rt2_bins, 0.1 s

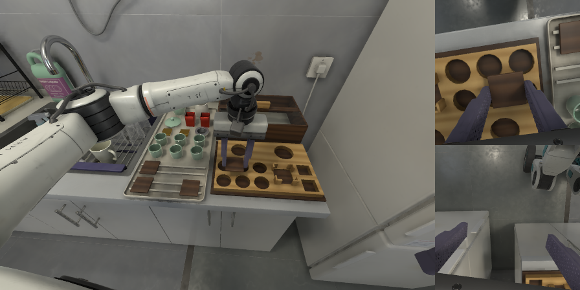R 270 -320 1000, 0 0 -100, 0 100 0, 128. L 493 46 875, -1 1 -100, -16 99 1, 55. Base. Camera 150 19 1273, 70 17 -69, 23 -97 0

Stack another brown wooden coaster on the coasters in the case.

0 128 128 128 128 128 128 0 130 110 130 128 128 128 166 128 128 128
